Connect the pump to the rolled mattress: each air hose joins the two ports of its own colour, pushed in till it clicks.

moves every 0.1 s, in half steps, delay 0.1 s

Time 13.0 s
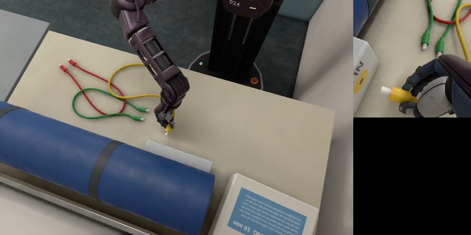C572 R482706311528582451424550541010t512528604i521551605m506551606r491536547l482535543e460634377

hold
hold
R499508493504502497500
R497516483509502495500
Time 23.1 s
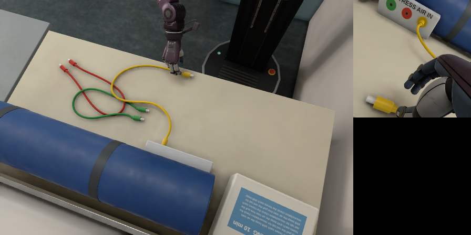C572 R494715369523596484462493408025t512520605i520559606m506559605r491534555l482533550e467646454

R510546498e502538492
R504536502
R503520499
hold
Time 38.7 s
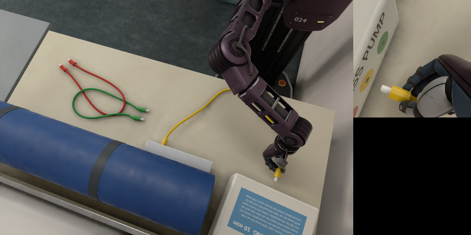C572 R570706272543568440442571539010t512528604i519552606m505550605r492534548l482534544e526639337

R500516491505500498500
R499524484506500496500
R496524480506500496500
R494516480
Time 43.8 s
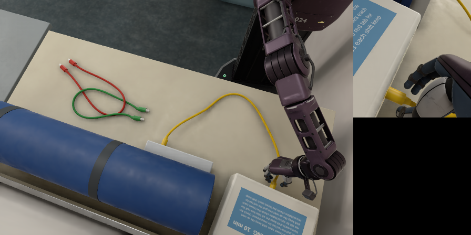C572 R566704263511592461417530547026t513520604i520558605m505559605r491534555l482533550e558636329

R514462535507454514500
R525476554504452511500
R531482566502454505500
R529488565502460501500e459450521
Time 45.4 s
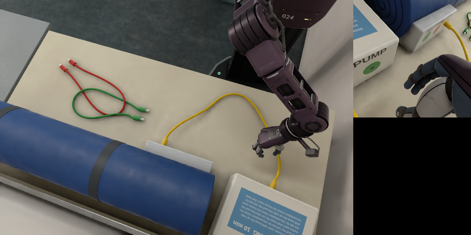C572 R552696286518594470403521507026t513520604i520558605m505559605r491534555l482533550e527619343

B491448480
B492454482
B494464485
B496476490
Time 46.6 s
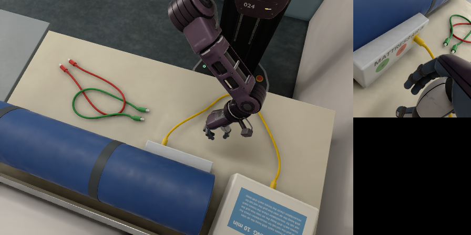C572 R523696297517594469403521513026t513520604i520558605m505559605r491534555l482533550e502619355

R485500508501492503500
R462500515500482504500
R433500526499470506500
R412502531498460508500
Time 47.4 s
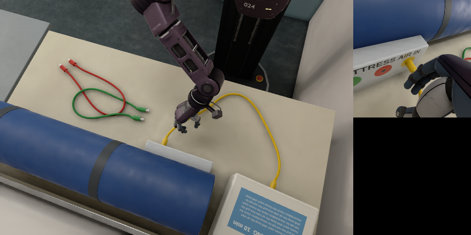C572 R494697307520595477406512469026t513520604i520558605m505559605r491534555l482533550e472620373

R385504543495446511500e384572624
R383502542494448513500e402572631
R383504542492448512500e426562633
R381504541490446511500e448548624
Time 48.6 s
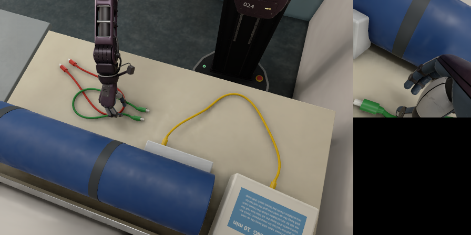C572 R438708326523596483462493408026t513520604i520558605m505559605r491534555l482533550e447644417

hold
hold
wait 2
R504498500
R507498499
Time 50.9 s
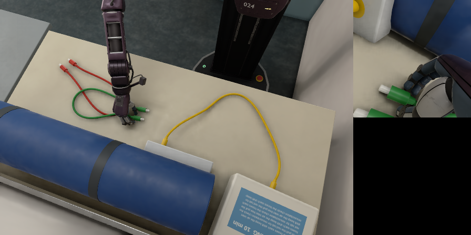C572 R446723324524596484465493406019t513523604i520555606m505555605r491534555l482533550e448648410

Rt500504500i500494500m500495500
Rt500504500i500494500m500495500
Rt500499500i500499500m500495500
Rm500495500
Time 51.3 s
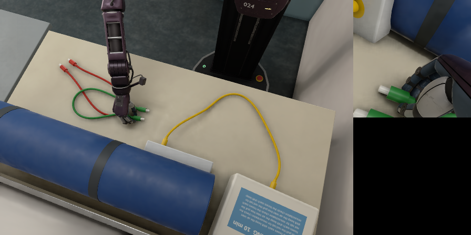C572 R446723324524596484465493406013t513524605i521551606m505550606r491534555l482533550e448648410

Rt500502500i499496499m500499500
Rt501512497i499492498m500497498r500500499l501500499
Rt502521494i498489497m500494497r500500497l501500498
Rt502525491i497487495m499490495
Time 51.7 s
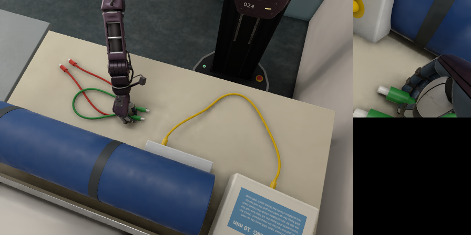C572 R446723324524596484465493406011t513525605i521550606m506549605r491534554l482533549e448648410

Rl501500498
Rt502520493m499491496r500500498l501500498
Rt502517494i499489496m500493496r500500498
Rr500500498l500500498
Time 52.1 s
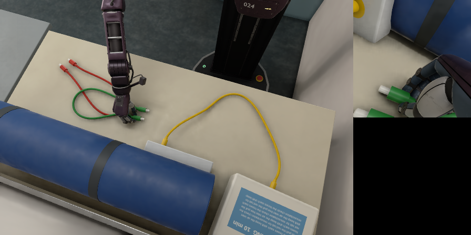C572 R446723324524596484465493406011t512526605i520550606m505548605r492533552l483533547e448648410

Rm500493497r500500498l500500498
Rr500500498
R504496500
R504478500r500501498l500501498
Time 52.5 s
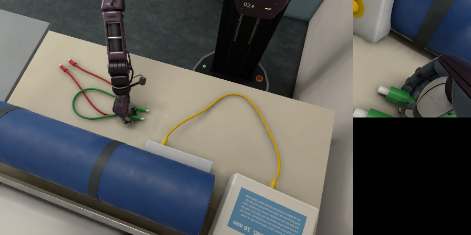C572 R446723324524596484465493406011t512526605i521550606m506549605r492533550l482533545e448648410

R507452499502504501500
R516424494504510500500
R529408490508518497500
R551412482515534492500t502519494i497489496m499492496r500501499l500501500
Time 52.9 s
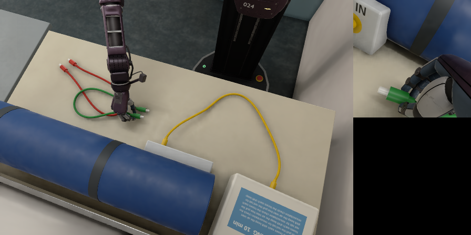C572 R449710323523596485459496409011t512526605i521550606m506549605r492534548l482534543e447644413

R567426474521548488500t502521493i497488496m499491496
R575452467525556485500t503523491i497487495m499490495
R577476468524558483500t503524491i497486495m499489495r500501499
R577492468521558479500
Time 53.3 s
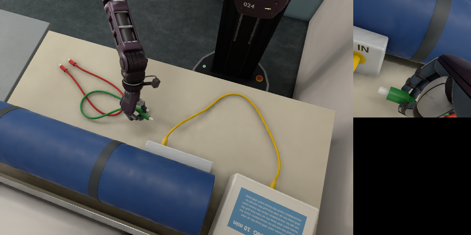C572 R462699317529595491431514429010t512526605i520550606m505549605r492535547l482535543e450638402

R578498471520560476500
R578500471516560475500
R579500473515558474500
R577502472510558474500
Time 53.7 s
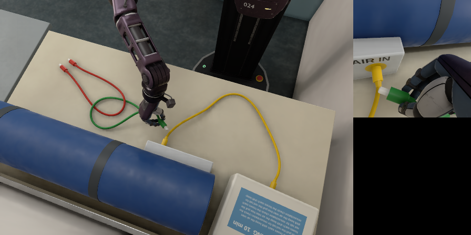C572 R478699311540591488413534464010t512526605i520549606m504548605r492536547l482535543e456636387

R576502474508558473500e536498444
R576500474505558471500e535498450
R578500475503558470500e535494455
R578504475499558471500e535492459
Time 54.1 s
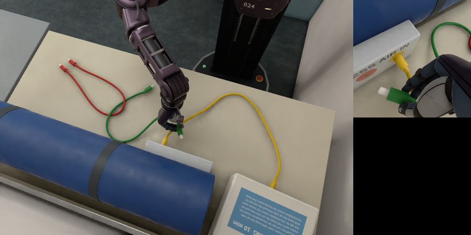C572 R493700305549583473414552501010t512526605i520549606m504548605r492536547l482535543e464636377

R580508476497558470500e534498461
R577518477493556472500
R569528480492550474500
R551538486493538481500
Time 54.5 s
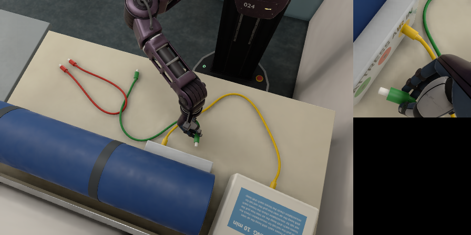C572 R508703300550572451431567528010t512526605i519549606m504548605r492536547l482535543e470637370

R530540492496522489500
R512526497497510496500
R504510500
hold
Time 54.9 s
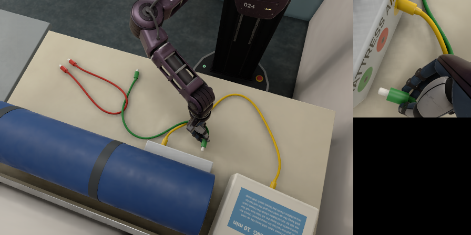C572 R512708298548568445438571534010t512526605i519549606m504548605r492536547l482535543e472641368

hold
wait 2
R499500502
hold
hold
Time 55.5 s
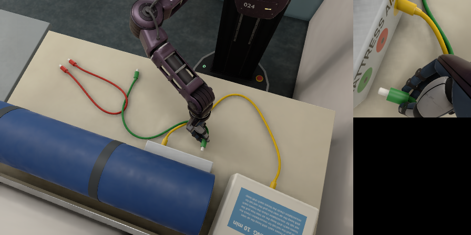C572 R511708298548568445438571534010t512526605i519549606m504548605r492536547l482535543e471641368

hold
R499508493505504498500
R497518483509506495500
R494518475509506495500
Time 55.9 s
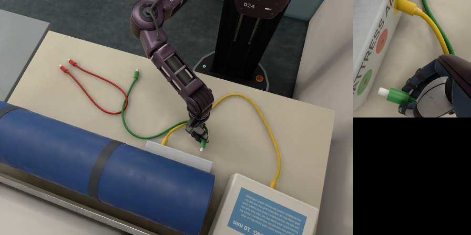C572 R511710297548569446440571537010t512526605i519549606m504548605r492536547l482535543e473643366

R494508475
R495502482
R497500488
R498498490
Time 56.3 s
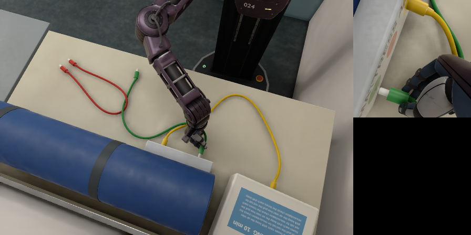C572 R509712293548570447441571539010t512526605i519549606m504548605r492536547l482535543e475644364

R498498490
R498498490
R498500490
hold
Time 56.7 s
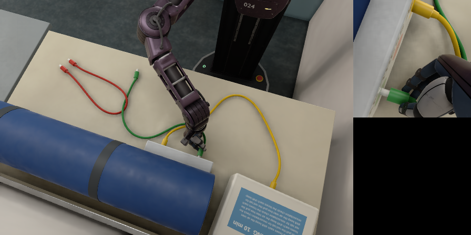C572 R509712291548570447441570539010t511526605i519549606m504548605r492536547l482535543e476645363

hold
hold
R500498491t505530487i497483493m500487493
R500498487t505531486m500486492
R499498484i498482492
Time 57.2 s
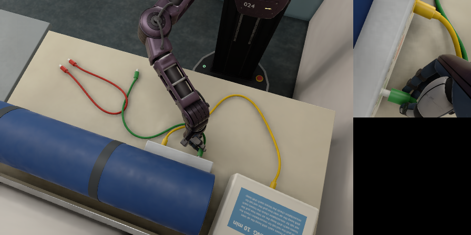C572 R508711290548570447441570539010t509526604i516550606m501548605r492536547l482535543e477645363

R499500484501502503500
R499498484503502512500
R504498486509500524500
R504496486510500531500
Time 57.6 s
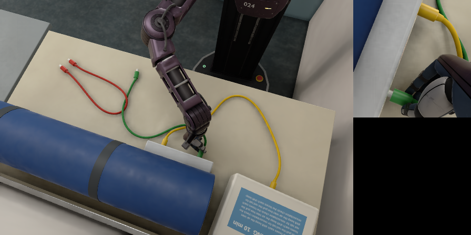C572 R508711289543575449436565541010t508526604i513550606m500548605r492536547l482535543e481644360

R505498485511500532500
R503498484511502534500e562482467
R501498483511502534500e567486466
R502498481512502535500e572492470
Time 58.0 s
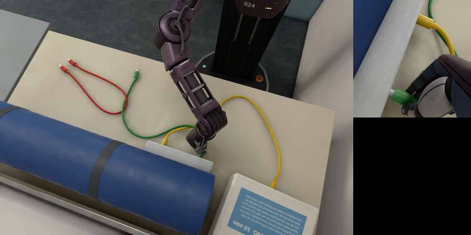C572 R509711288525586455424546546010t507527604i513551606m500548605r492536547l482535543e492641354

R502500481511500532500e570498474
R500500482505500522500
hold
hold
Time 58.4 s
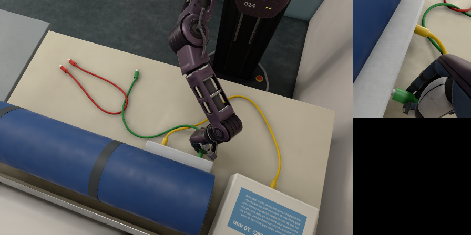C572 R509711287512591460418532548009t507529603i513552606m500549605r492536547l482535543e500641351

R493502486495502491500
R492502485492502480500
R489500486489500472500
R487500485487500472500
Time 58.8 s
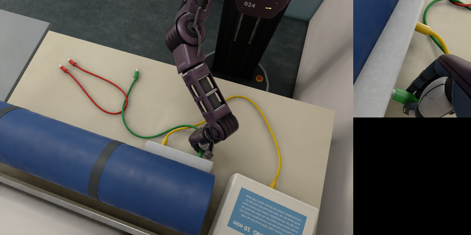C572 R509711287522588457422542547009t506528603i513552606m499550605r492536547l482535543e495640353

R487500485488500470500
R489502486487500472500
R490502484491500482500
hold
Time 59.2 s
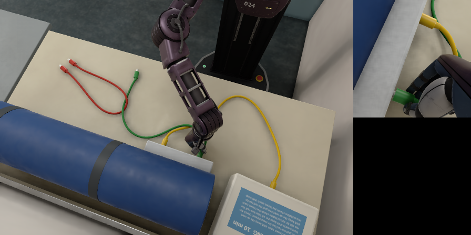C572 R508710287536580451431558543009t506528603i513552606m499550605r492536547l482535543e486641357

hold
hold
hold
R503500499
R506500507t510528488m505485493
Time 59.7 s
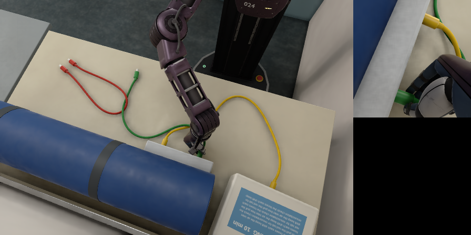C572 R507711287537579451431558543009t506528603i513552606m499550605r492536547l482535543e486641357

R506500507t508520493i505486495m505489495r500500501l500500501
Rt506505498i505496498m504500498r500499505l501498503
R504498502t504494500i505506499m501508499r500497506l501498506
Rt503492501i502508499m501509500r500498506
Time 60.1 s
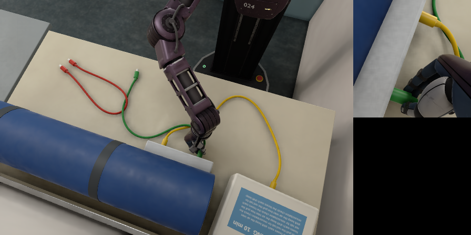C572 R508711288537579451431559543011t510527604i519552606m505551605r492535550l482534545e485640358

Rt503491501i502508499m501509500
Rt501495501i501504500m500504501r500501503
Rt500499500i500501500m500501500r500500501l500500501
Ri499499500m500499500r500500501
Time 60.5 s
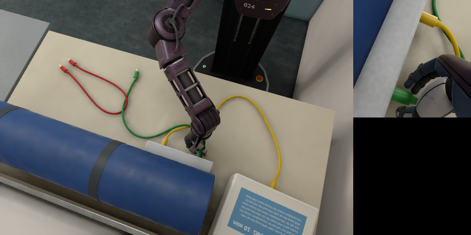C572 R508711288537579451431559543028t513519605i521560605m505560605r492534555l482533549e485640358

hold
R501496503
R492482507500496500500
R482466509500492500500
R475452510505482509500
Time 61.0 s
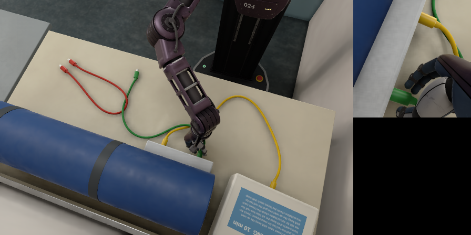C572 R507709288537579451431559542026t513520605i520559605m505559605r492533555l482533550e483638359

R480444510509476518500
R497436525511474523500e511436505
R515432543510478525500e512420512
R524432560e507410523
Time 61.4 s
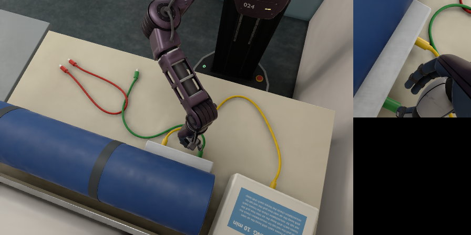C572 R504698292535586462419548533026t513520605i520559605m505559605r492533555l482533550e484627361

R527436568504496506500e494424532
R522444561e488440534
R517456548e493454528
R512476526
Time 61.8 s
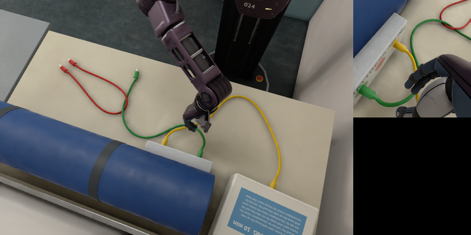C572 R508686304531588464415543531026t513520605i520559605m505559605r492533555l482533550e482614367

R508490511
hold
hold
hold
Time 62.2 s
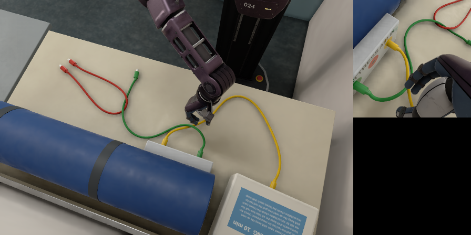C572 R509684306532588465415543531026t513520605i520559605m505559605r492533555l482533550e482613368

B500497500
B499488501
B498475502
B497462502
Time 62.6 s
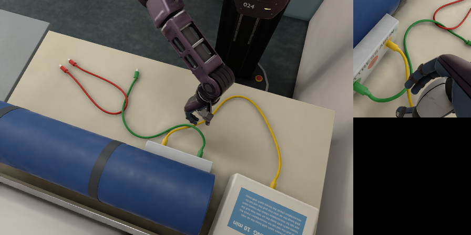C572 R507684307531588465415543531026t513520605i520559605m505559605r492533555l482533550e478613370

B497452502
B496447503
B496444504
B496447503
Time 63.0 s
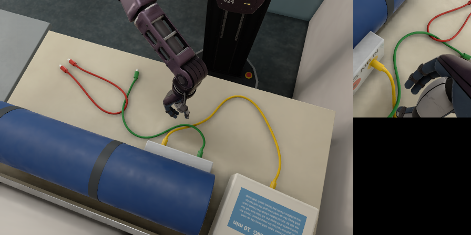C572 R487684314532588465415543531026t513520605i520559605m505559605r492533555l482533550e458613376

B497452503
B498462502
B498474502
B499487501
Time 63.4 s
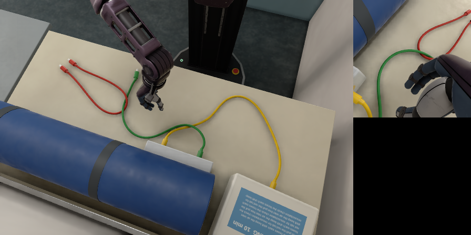C572 R470684320533588465415543530026t513520605i520559605m505559605r492533555l482533550e442613381

hold
hold
hold
hold
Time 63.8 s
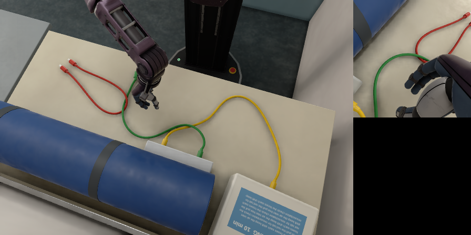C572 R470684320532588466415543530026t513520605i520559605m505559605r492533555l482533550e441613381

hold
hold
hold
hold
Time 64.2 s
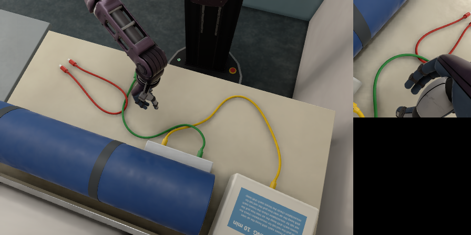C572 R469684320532588465415543530026t513520605i520559605m505559605r492533555l482533550e441613382

hold
R505500504502500496500
R511502510504500491500
R517504515507500486500e496498505
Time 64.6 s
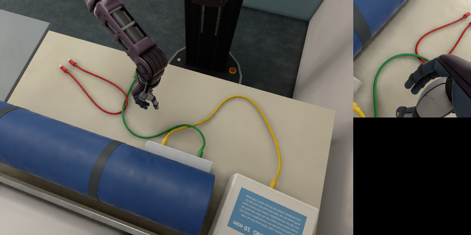C572 R469684321534588466416544530026t513520605i520559605m505559605r492533555l482533550e440613382

R526504519508498479500e495496506
R534502523508498473500e491496509
R541498526511500468500e486500511
R544494528511502463500e486500511
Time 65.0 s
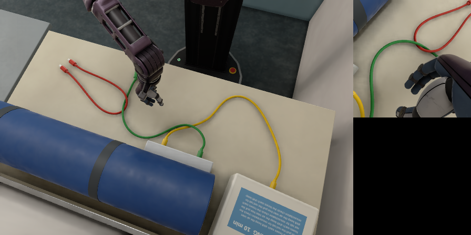C572 R475685325547583471423555532026t513520605i520559605m505559605r492533555l482533550e439612383

R552490527512502457500e482500514
R556482527511502450500e482500516
R561472525509504444500e478500518
R561460520506508441500e477500520
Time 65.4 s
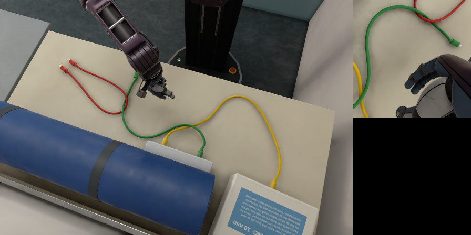C572 R486682330570567476444573539026t513520605i520559605m505559605r492533555l482533550e436612386

R561448511503514437500e476500522
R556438502502518435500e474502523
R547428494498522435500e473504525
R535420483496528434500e472504527
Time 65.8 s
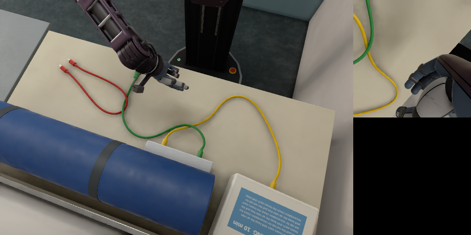C572 R498670331589533469483588544026t513520605i520559605m505559605r492533555l482533550e431612391

R521414475496536434500e470504530
R504410464495542436500e470506530
R486414456495548440500e472506531
R466422451499552446500e471508533
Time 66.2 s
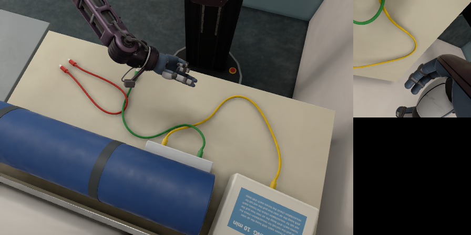C572 R500652324584493446532586539026t513520605i520559605m505559605r492533555l482533550e426612396

R449432449503556451500e470510535
R434446453508558455500e472510535
R421460456515562459500e474508536
R416474462526562459500e475508535
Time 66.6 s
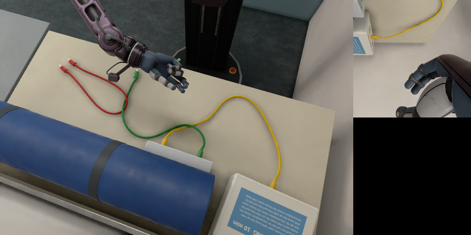C572 R488639314551473419570568521026t513520605i520559605m505559605r492533555l482533550e421614403

R416484471538562456500e477506534
R416496480549560452500e480506533
R413518492563562450500
R404550507579564451500e481510531
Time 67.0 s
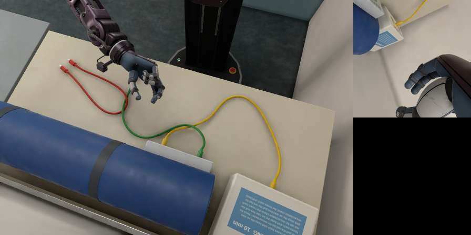C572 R469638307506490401591541501026t513520605i520559605m505559605r492533555l482533550e417615409

R398584529589564456500
R402604553594558461500
R418606574595550463500
R445596593592540464500
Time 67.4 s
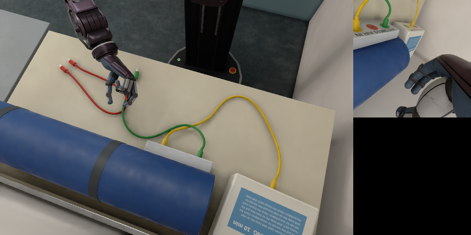C572 R448656315472551419596518478026t513520605i520559605m505559605r492533555l482533550e413618415

R468578604588530464500e487516523
R486558609582522463500e489512523
R500538606573516464500e491510520
R508520599566510463500e491512518
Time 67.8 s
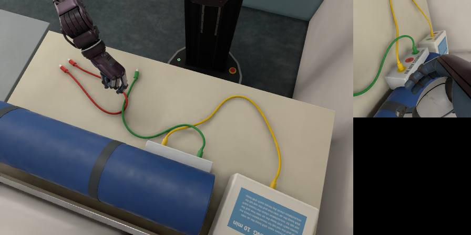C572 R442672336479592466594510468026t513520605i520559605m505559605r492533555l482533550e411621420

R514506591560504467500e492512516
R514496582552500469500e494510513
R516490569544498472500
R515486558536498475500
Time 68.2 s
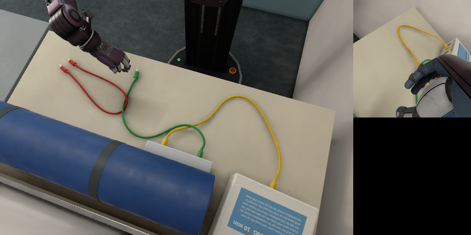C572 R445673355500600504595501468026t513520605i520559605m505559605r492533555l482533550e409623423

R511486547529498481500
R508486535520498485500
R507490523514498489500
R505494513508498493500
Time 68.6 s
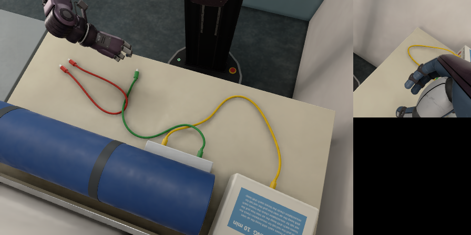C572 R447671364513597522595494469026t513520605i520559605m505559605r492533555l482533550e408625424

hold
hold
hold
R500516496
